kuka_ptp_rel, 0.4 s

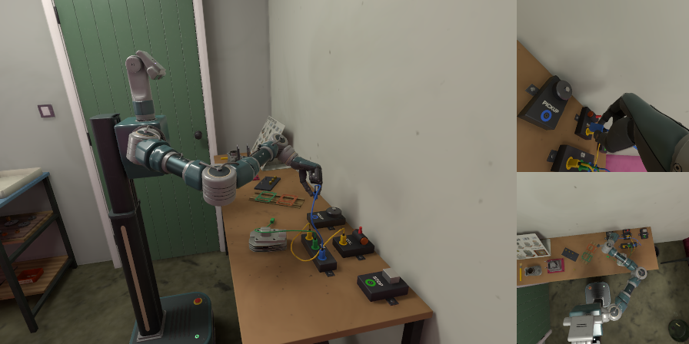R joints 73 46 -71 98 24 -93 44, 640 -281 158, 5 -54 -84, 98 -15 16, 3, tips 16 34 124, 16 57 125, 7 45 63, -10 43 55, -22 42 51. Torso joints 707. Base. Camera 292 -1148 581, 15 93 -35, 98 -18 -5

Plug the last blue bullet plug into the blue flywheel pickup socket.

PTP_REL {A1 -0.74, A2 -2.26, A3 -6.02, A4 -0.27, A5 -3.51, A6 8.02, A7 -7.98}
GRIP(0.0)
